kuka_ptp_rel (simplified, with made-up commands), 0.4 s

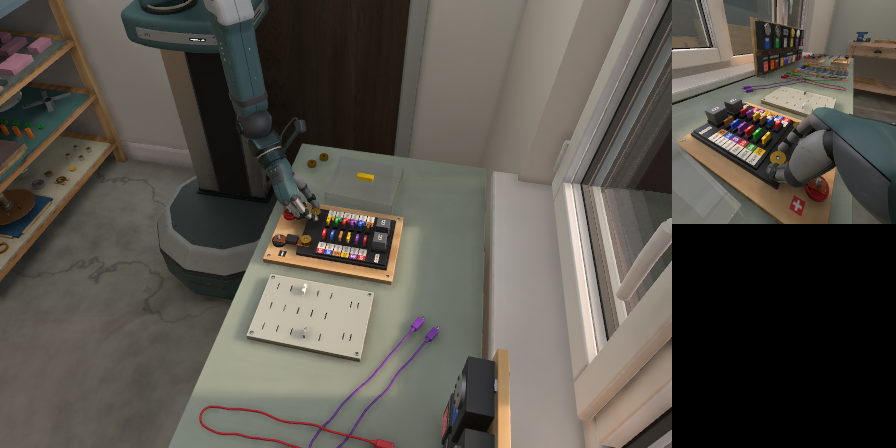R joints -47 64 108 -43 52, 434 448 744, -8 61 -79, 99 13 0, 11, tips 16 29 124, 15 66 125, 6 43 74. Torso joints 645. Base. Camera 1184 658 1533, -67 -14 -73, -20 98 -1

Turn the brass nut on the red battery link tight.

PTP_REL {A1 -0.37, A2 0.35, A3 -1.04, A4 0.68, A5 0.23}
GRIP(12.4)
SET_thumb({thumb_x -0.8, thumb_y -1.2, thumb_z -0.1})
